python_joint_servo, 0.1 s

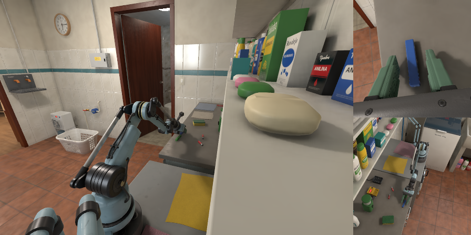R joints -46 58 130 -10 39 -167, 483 464 22, 62 49 -62, 62 -79 0, 42. Camera 41 -356 477, 41 84 -35, 90 -44 0
arm.servo_j([-0.799, 1.005, 2.268, -0.170, 0.676, -2.922])
arm.gripper.move(0.042)

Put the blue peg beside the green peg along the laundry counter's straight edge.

arm.servo_j([-0.801, 0.969, 2.244, -0.172, 0.677, -2.920])
